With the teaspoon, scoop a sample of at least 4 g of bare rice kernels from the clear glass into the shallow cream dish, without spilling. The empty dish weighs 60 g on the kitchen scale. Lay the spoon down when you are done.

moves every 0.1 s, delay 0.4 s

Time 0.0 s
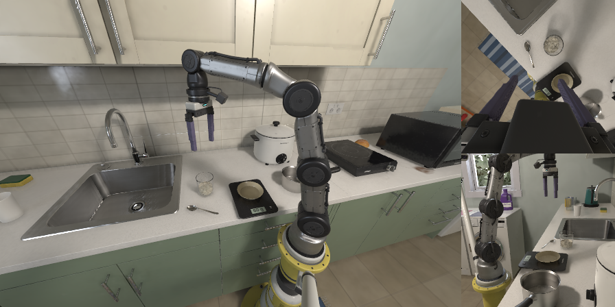C529 R477559371500600500553500585080e541516343

hold
R500506497
R501516493500499500497
R502532491500496501500
R502548490501493502477
R502557489501491502500
R502560489501489503468
R502561491501488503500
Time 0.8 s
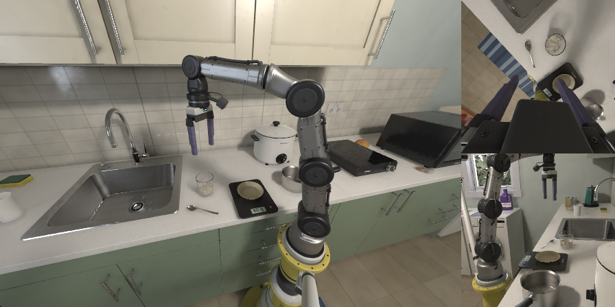C529 R477564370500600500552500585077e543515342

R502561492501487503487
R502561492501488503500
R501560493501490503500
R501550495501493502500
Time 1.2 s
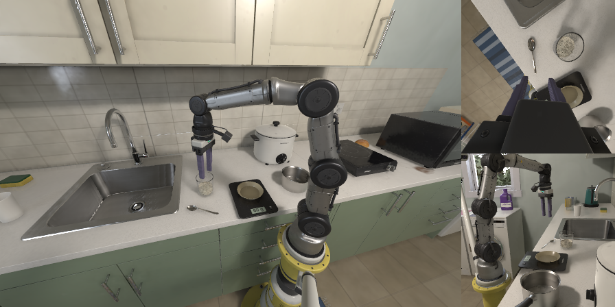C529 R478589365496600501539500592033e548515340

R501536497500496501500
R500520499500498501500
R500508500
hold
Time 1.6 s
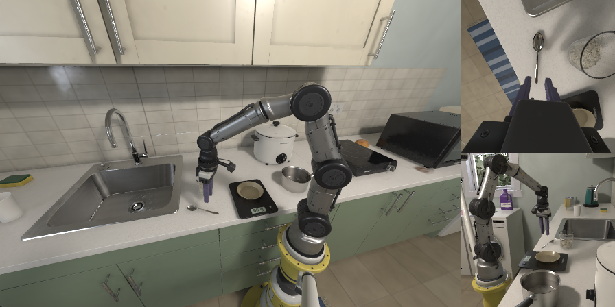C529 R479616362493600502523500597027e545517340

hold
R501509500
R501518500
R500521500
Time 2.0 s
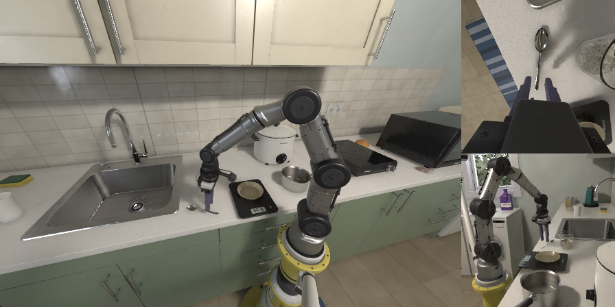C529 R479623361491600502521500598027e541519341

R500518500
R501511500
R500504500
R499501500500500500473
hold
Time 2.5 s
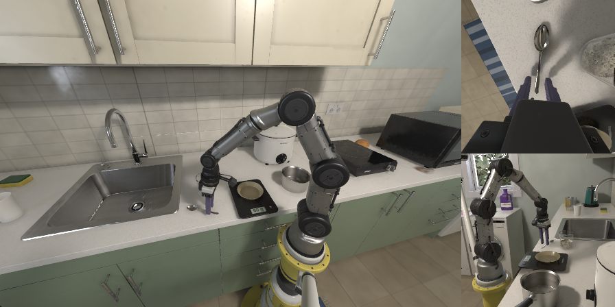C529 R479629361491600502521500598027e538521342

hold
hold
hold
hold
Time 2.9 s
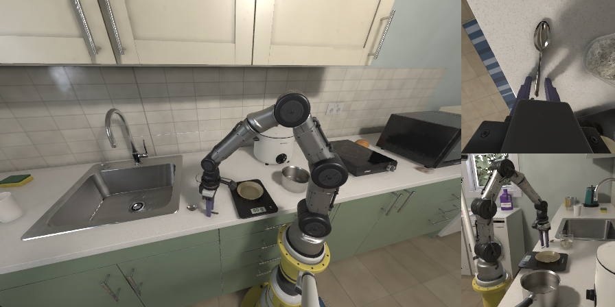C529 R479632361492600502521500598018e536521343

R501491501
R503480504500497499500
R506466513499490493500
R510459521498484485500
R510459525499481481500
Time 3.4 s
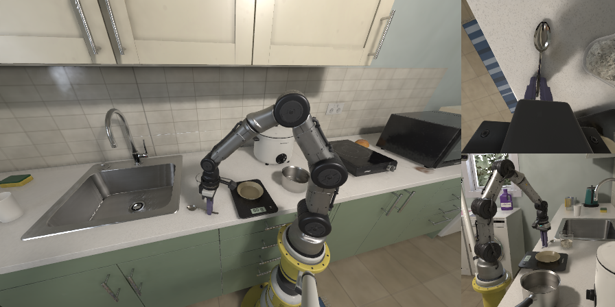C529 R479632361492600502521500598007e536521343

R509462526501480481500
R507466526502479481500
R506468526504480481500
R504470526505480481500
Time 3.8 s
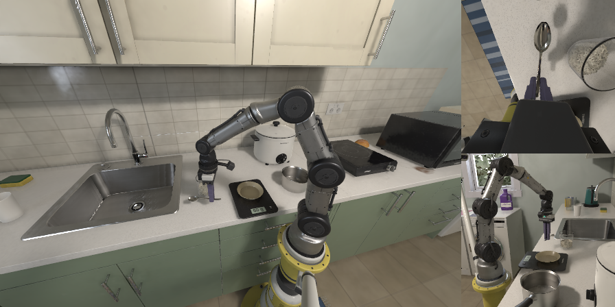C529 R482617368506600500504500600007e539519343

R503472525506480482500
R502474523508480483500
R502475522509479483500
R503476522510479484500
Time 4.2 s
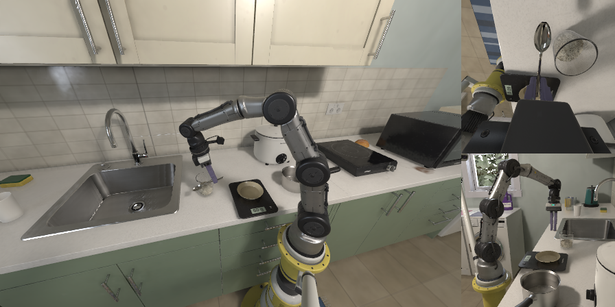C529 R485602379532594509474500597007e531521347

R505478521511481486500
R508485518508486490500
R510492514505491494500
R506496508
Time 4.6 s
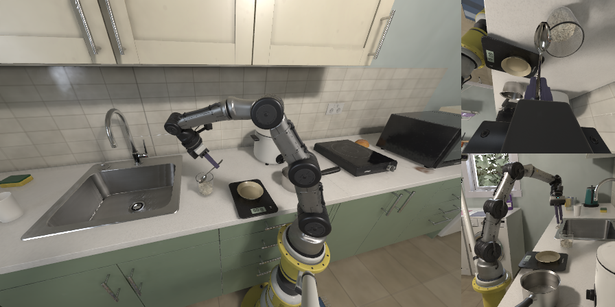C529 R487590389549581531446500584007e524524347

hold
R500500501500500500500
hold
hold
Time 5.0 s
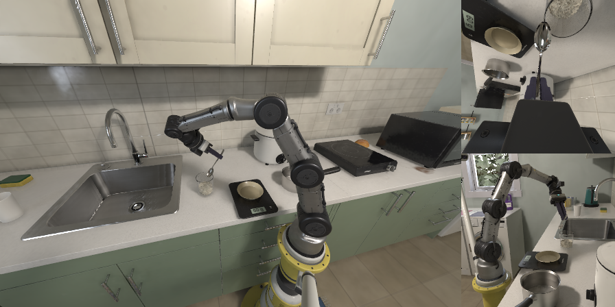C529 R490585396551571549431500572007e525523345

R497500503501500499500
R494500508502500498500
R490502514504500496500
R487506518505499495500
R488512514505499496500
R492519506504500496500
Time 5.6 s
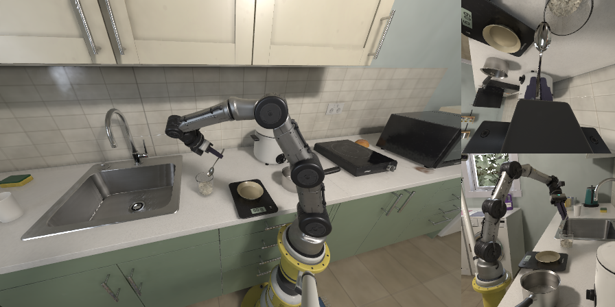C529 R490585397552570549431500572007e525523345

R495527500505500496500
R496532497505500495500
R494531494505500495500
R492527492504500496500
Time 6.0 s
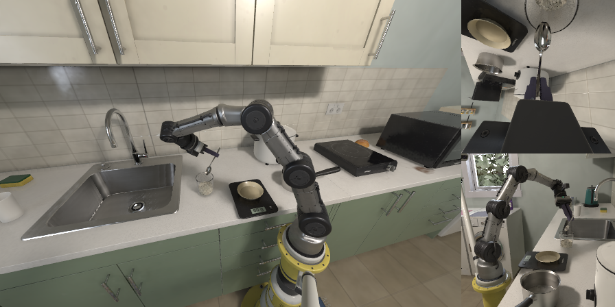C529 R485587403556563554430500572007e517528348

R491519491502500498500
R491513491
R493509493497500503500
R495506495494500506500
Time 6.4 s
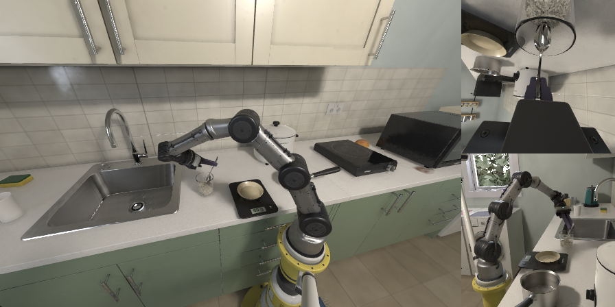C529 R483600402560555558431500572007e509535348

R498503498491500509500
R500500500489500511500
R502498503488500512500
R504498505489500512500
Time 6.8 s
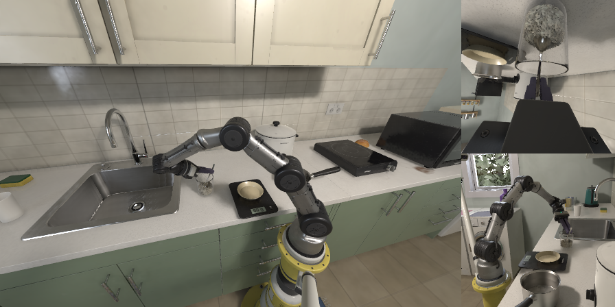C529 R479606399560554558431500572007e504539347

R506499505488500513500
R506501505487500513500
R506501506487500513500
R506500506487500513500
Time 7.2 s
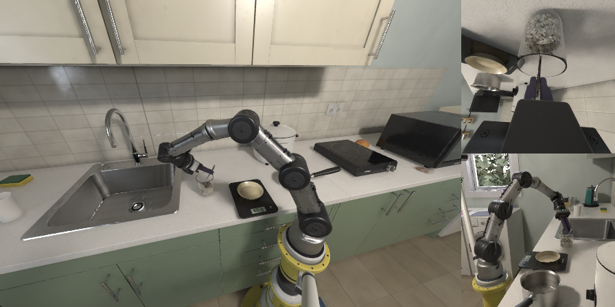C529 R479607399551571549431500572007e511533349

R505501505487500514500
R505502504487500514500
R505503505487500513500
R504504505487500513500
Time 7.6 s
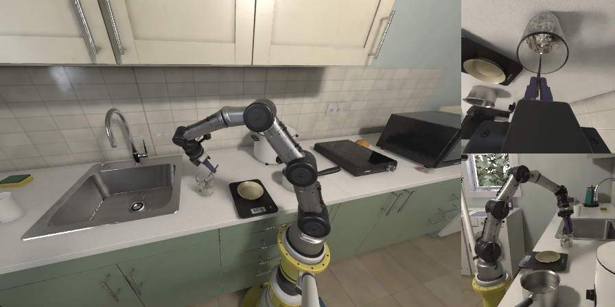C529 R482607401536587534431500572007e522527352

R504505504487500513500
R504505504487500513500
R503505503487500513500
R501505501487500514500
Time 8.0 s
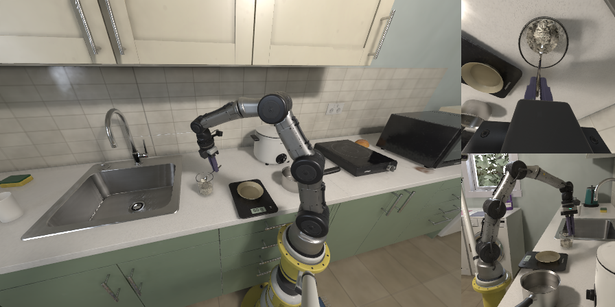C529 R484608403516597516431500572007e531523356

R500504500487500514500
R499503499488500513500
R500499498490500509500
R503496498493500506500
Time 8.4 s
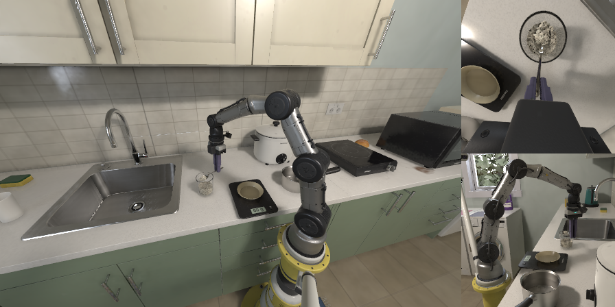C529 R485610405496600496431500572007e537522360

R511495499
R518497499
R524499498
R529502498
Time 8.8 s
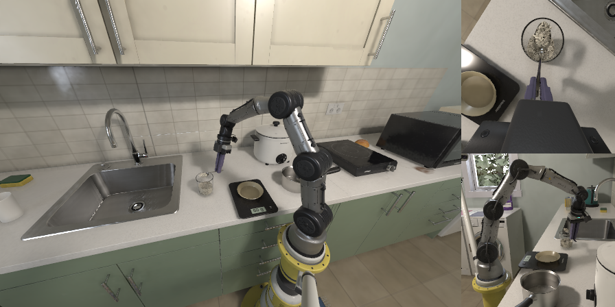C529 R485611404478595479431500572007e541523365

R533503498500499500500
R536505498
R539507498
R541509497
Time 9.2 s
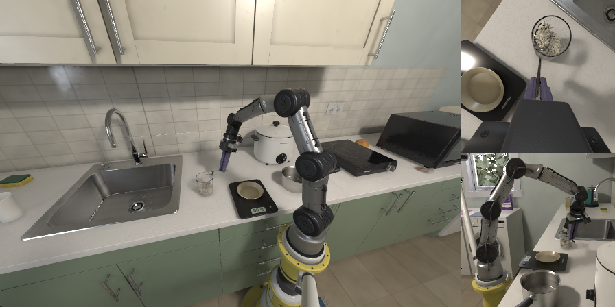C529 R492610404475594477431500572007e545522363

R541509497500499499500
R540510498
R540512498
R539513498
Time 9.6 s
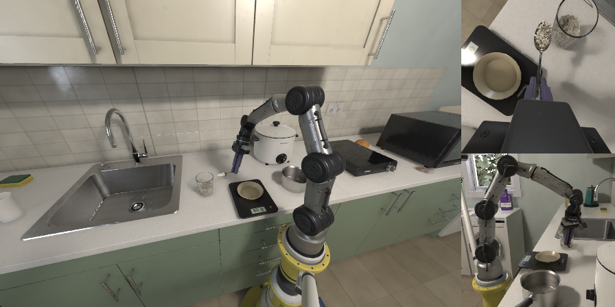C529 R508612403475594476430499572007e552519360

R536510498504499496500
R531506500507499493500
R521504501506500493500
R511504500503500496500
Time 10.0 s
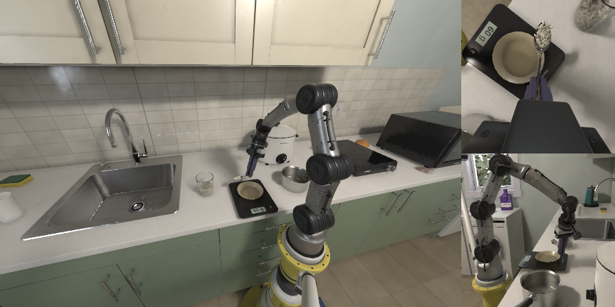C529 R525617401476594476430500571007e558519358

R504503500502500498500
hold
hold
hold
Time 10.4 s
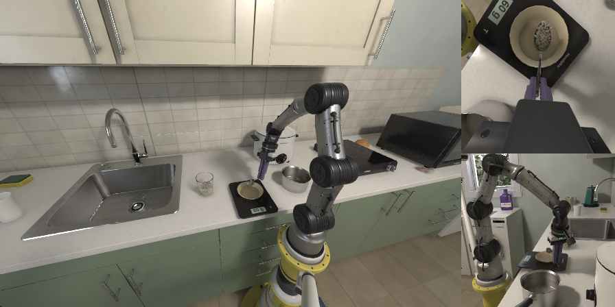C529 R538620401482597483429500571007e562518353

hold
hold
R501497501504500496500
R502494501509500490500
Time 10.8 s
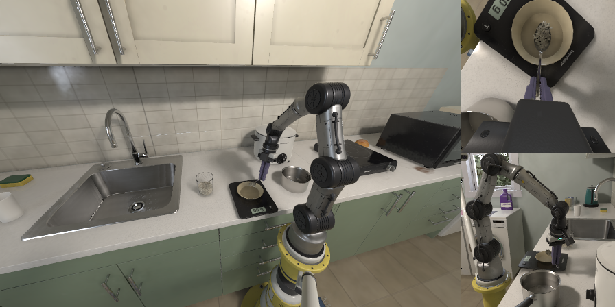C529 R539621401484598484429500571007e562518353

R502491501514500486500
R501489500517500483500
R499487499519500482500
R497486498519500482500
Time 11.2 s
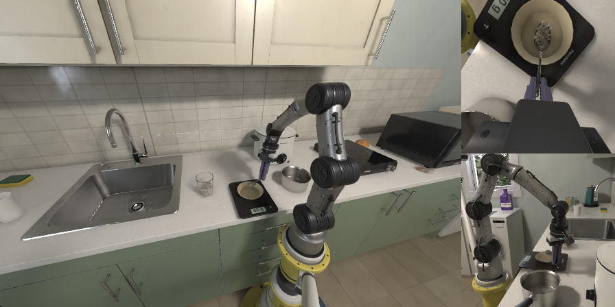C528 R540619402487598486429500570007e563515352

R496485496518500482500
R496483495518500482500
R495483494519500482500
R493483493519501482500
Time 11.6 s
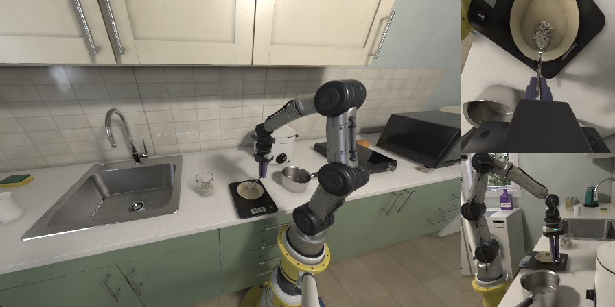C529 R540616401511599511429500570007e562515340

R492483492519501482500
R491483491519500482500
R490484490518500482500
R489485490518501482500
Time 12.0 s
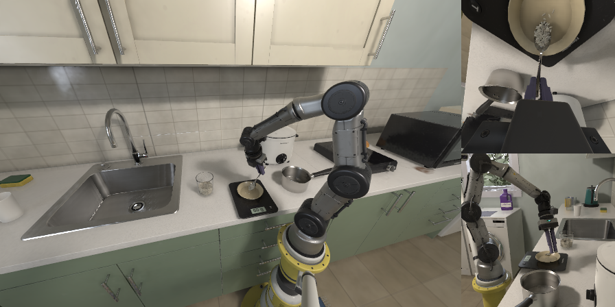C529 R538609399537585537429500570007e562516336

R489486489519501482500
R489487489519500481500
R490490489519500481500
R490492490518500482500
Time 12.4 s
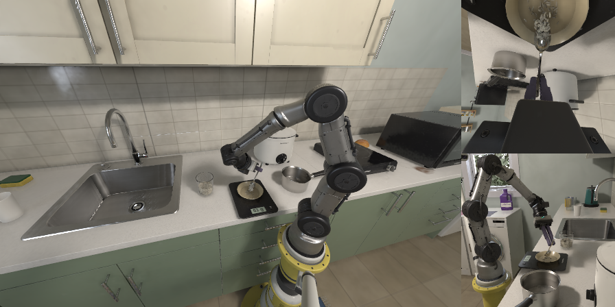C529 R534601395557558558429500570007e550518339

R492495492515500485500
R494497494512500489500
R497499497507500494500
hold
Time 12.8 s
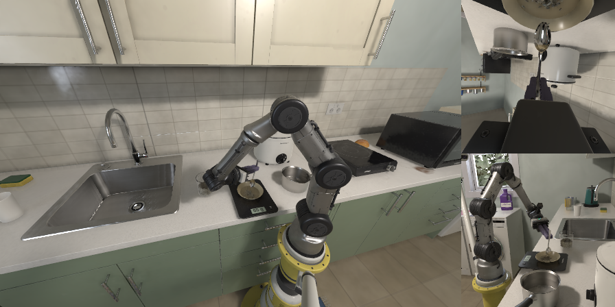C529 R529595390569522569429500570007e531525339

hold
hold
R501500500500500499500
hold
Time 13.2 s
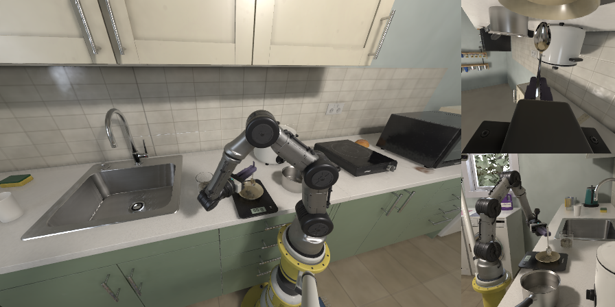C529 R526594388570497571429500570007e519533339

R499496501498501502500
R496490502494502506500
R492488503489504511500
R488492504485507516500
R488498505482510520500
